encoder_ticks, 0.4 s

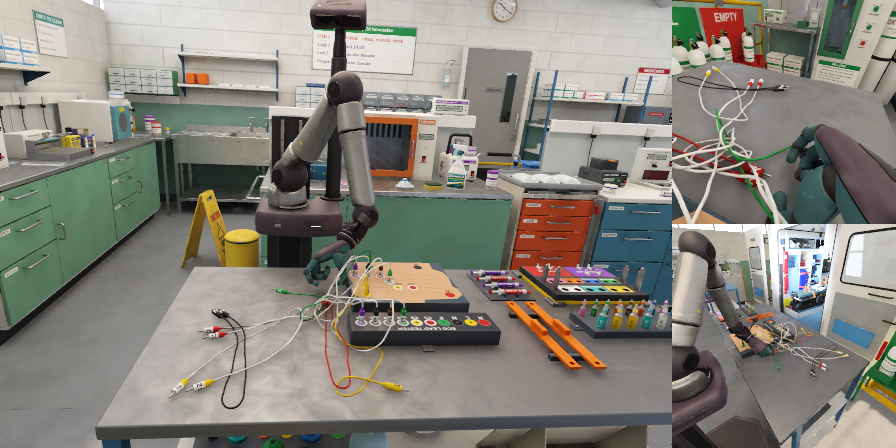R joints -43 39 1 124 109 -54 25, 421 112 24, 53 0 -85, 6 -100 4, 22, tips 16 21 106, 17 73 108, 7 43 74, -10 40 66, -21 39 59. Torso joints 699. Base. Camera 1384 43 506, -95 9 -30, 7 100 5
1560,2497,2064,3464,3287,1439,2329,22,16,21,106,17,73,108,7,43,74,-10,40,66,-21,39,59,699,0,0,2048

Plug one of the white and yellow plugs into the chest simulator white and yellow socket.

1553,2516,2017,3529,3033,1522,2427,22,17,20,106,17,73,107,7,43,73,-10,40,66,-21,39,59,699,0,0,2048
